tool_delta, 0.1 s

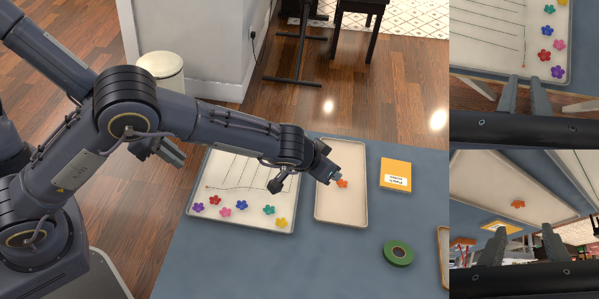R 232 714 688, 54 73 42, -61 0 79, 46. L -109 714 721, 69 72 -10, -14 -1 -99, 15. Camera 806, 0 69 73, 100 0 0

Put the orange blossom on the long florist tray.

R499504469500509500500 L502498467500492500500
